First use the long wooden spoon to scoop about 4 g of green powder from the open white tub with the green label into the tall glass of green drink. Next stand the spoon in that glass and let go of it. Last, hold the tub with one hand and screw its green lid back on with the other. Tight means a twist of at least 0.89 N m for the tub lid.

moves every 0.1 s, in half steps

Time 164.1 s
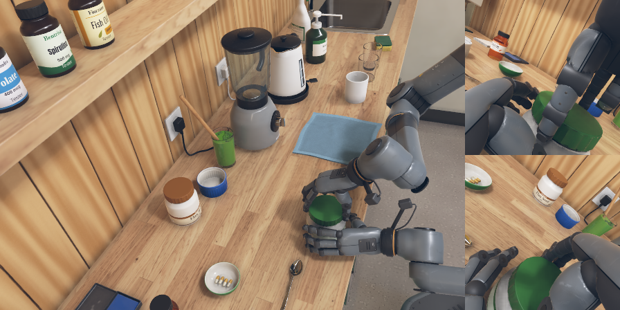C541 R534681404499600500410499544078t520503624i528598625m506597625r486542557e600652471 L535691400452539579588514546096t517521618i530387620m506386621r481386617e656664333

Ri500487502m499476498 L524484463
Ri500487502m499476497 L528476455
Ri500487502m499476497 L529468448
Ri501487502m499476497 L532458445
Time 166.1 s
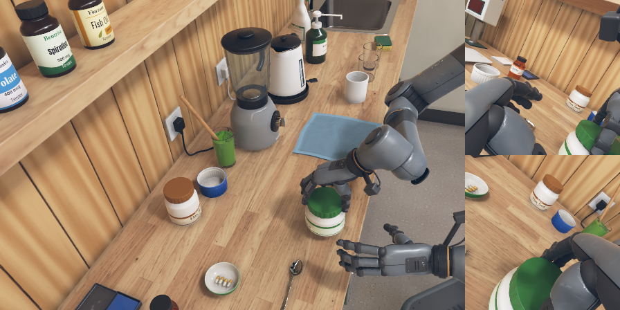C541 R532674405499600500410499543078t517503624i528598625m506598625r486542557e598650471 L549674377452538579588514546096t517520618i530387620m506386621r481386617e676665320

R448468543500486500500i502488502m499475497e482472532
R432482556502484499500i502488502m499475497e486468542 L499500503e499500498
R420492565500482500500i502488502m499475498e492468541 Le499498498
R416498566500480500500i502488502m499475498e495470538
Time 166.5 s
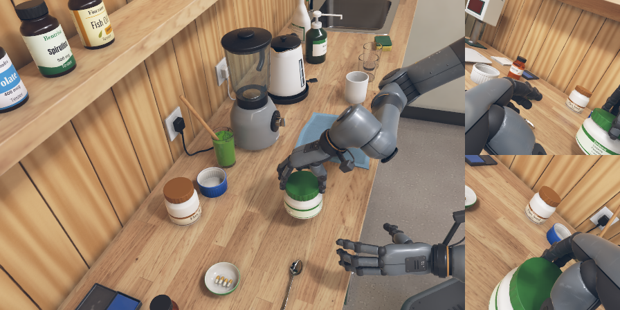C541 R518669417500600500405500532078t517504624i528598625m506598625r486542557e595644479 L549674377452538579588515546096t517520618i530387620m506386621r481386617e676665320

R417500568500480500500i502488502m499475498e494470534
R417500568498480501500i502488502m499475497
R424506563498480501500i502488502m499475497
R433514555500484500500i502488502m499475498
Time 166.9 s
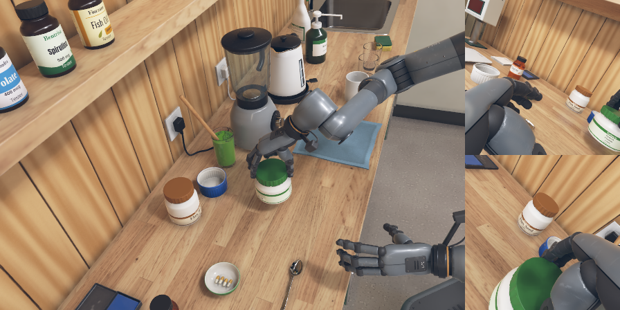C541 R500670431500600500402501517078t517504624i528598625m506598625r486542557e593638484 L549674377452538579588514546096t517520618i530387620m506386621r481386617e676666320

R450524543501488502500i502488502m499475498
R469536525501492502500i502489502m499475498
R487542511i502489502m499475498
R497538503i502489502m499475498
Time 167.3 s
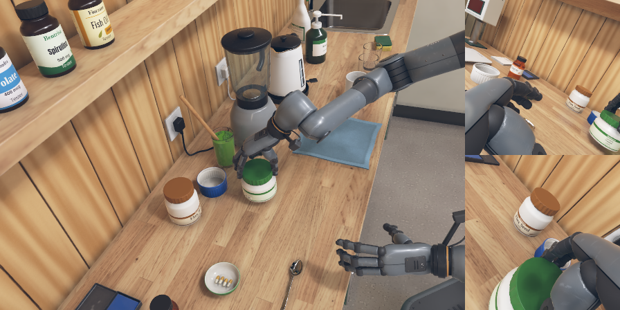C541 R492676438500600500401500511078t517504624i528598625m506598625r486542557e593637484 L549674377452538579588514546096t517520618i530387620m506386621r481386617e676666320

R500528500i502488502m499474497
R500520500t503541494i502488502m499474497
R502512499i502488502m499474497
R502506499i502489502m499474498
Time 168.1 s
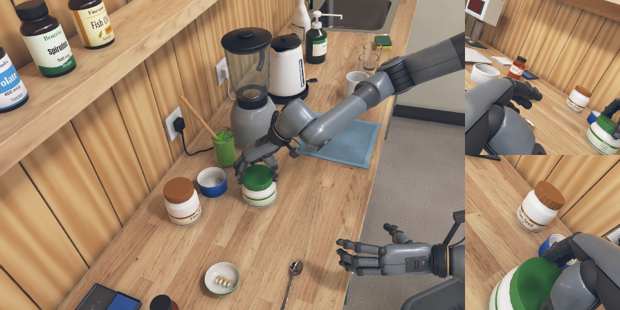C541 R492681438499600500401499511078t517504624i528598625m506598625r486542557e594639483 L549674377452538579588514546096t517520618i530387620m506386621r481386617e676666320

R500504500t502532497i502492502m499480499
Rt500511500i501497500m499493500
Rt500499500i500500501m500501500
Rt500499500i500501500m500501500
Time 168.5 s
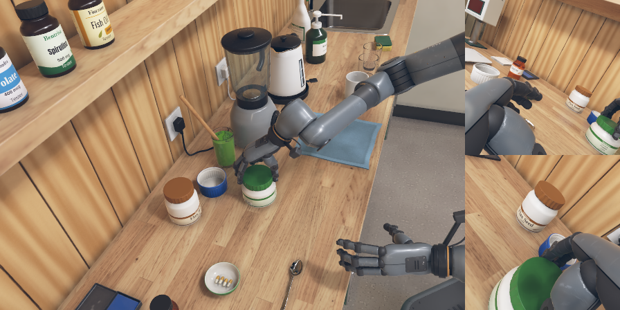C541 R492681438499600500401499511081t516502624i528600625m506599625r486542557e594639483 L549674377452538579588515546096t517520618i530387620m506386621r481386617e676666320

Rt500499500i500501500m500502500
Rt500499500i500501500m500502500
Rt500494500i500503499m500506500r500499502
Rt501487498i500504499m500506500r500499505
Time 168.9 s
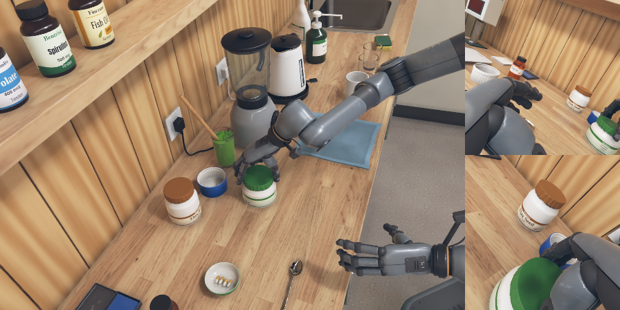C541 R492682438500600500401500511088t516498624i529603624m506602625r487542557e594639483 L549674377452538579588514546096t517520618i530387620m506386621r481386617e676666320

Ri500504499r500498506
Rr500499506
Ri500502499r500499505
hold
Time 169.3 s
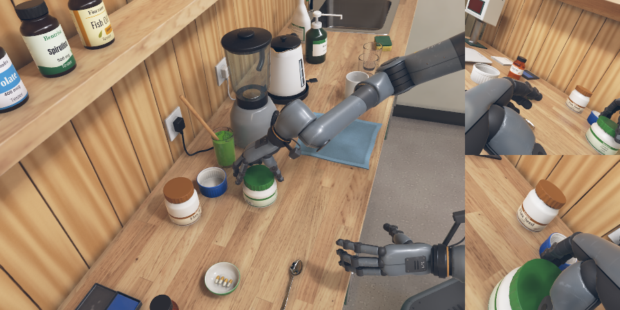C541 R492682438500600500401500511096t517487622i529605624m506606625r487540564e594639483 L549674377452538579588514546096t517520618i530387620m506386621r481386617e676666320

R500498500m500501499r500500502
R500490500
R502480499
R504462499
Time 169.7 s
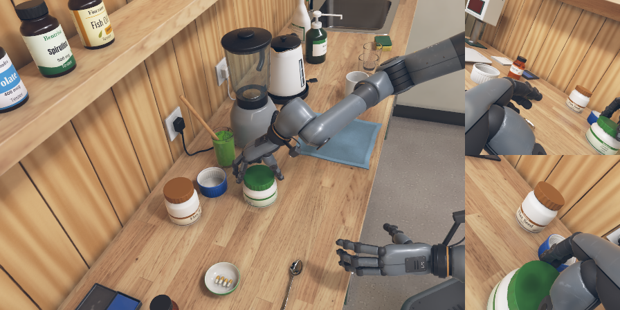C541 R492680438500600500401500511096t517487622i529602625m506607624r487540566e594638484 L549674377452538579588514546096t517520618i530387620m506386621r481386617e676666320

R511446500
R525430499e503478525
R542424497
R552418497
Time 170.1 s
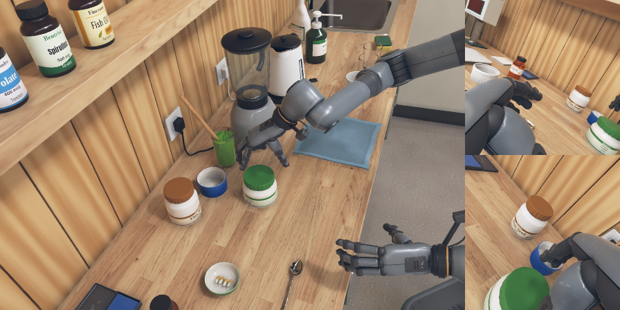C541 R497666437499600500401499511096t517487622i529602625m506607624r487540566e594635488 L549674377452538579588514546096t517520618i530387620m506386621r481386617e676665320

R554422496
R544438496
R527460498499500498500
R513480499
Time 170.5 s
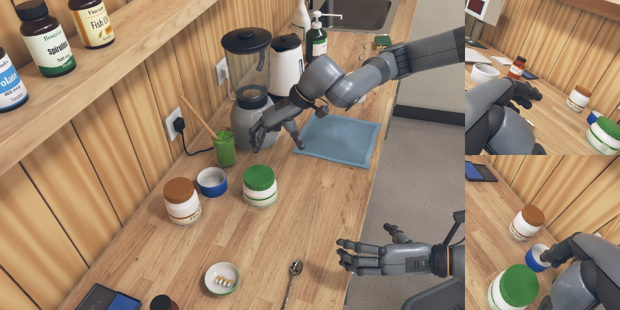C541 R506653437499600500401499511096t517487622i529602625m506607624r487540566e596632492 L549674377452538579588515546096t517520618i530387620m506386621r481386617e676665320

hold
R500500500
hold
hold
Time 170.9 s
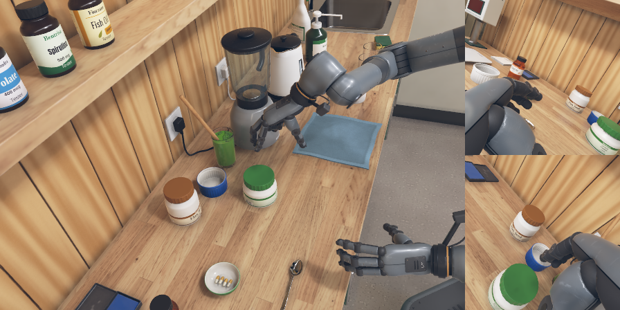C541 R507652437500600500401500511096t517487622i529602625m506607624r487540566e596632492 L549674377452538579588514546096t517520618i530387620m506386621r481386617e676665320

hold
hold
hold
hold
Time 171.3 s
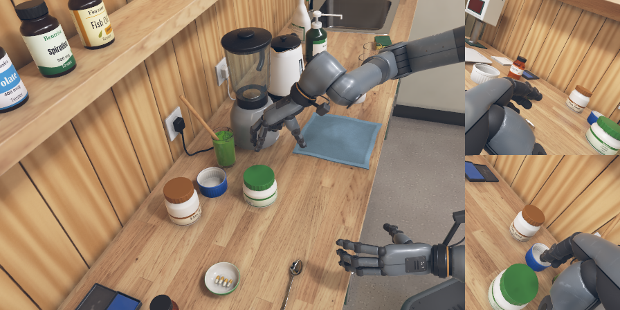C541 R507652437500600500401500511096t517487622i529602625m506607624r487540566e596632492 L549674377452538579588514546096t517520618i530387620m506386621r481386617e676665320

hold
hold
hold
hold
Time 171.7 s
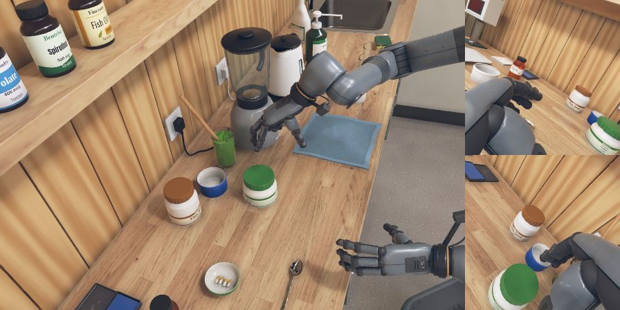C541 R507652437500600500401500511096t517487622i529602625m506607624r487540566e596632492 L549674377452538579588514546096t517520618i530387620m506386621r481386617e676665320

hold
hold
hold
hold
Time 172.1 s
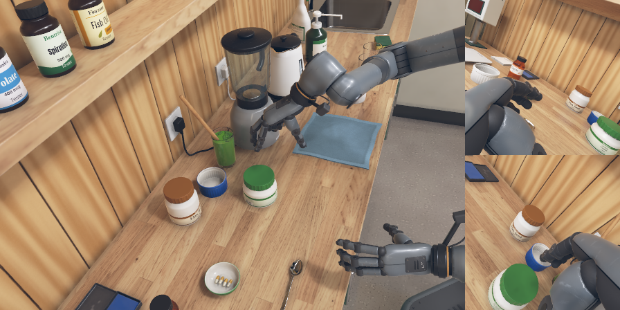C541 R507652437500600500401500511096t517487622i529602625m506607624r487540566e596632492 L549674377452538579588514546096t517520618i530387620m506386621r481386617e676665320

done
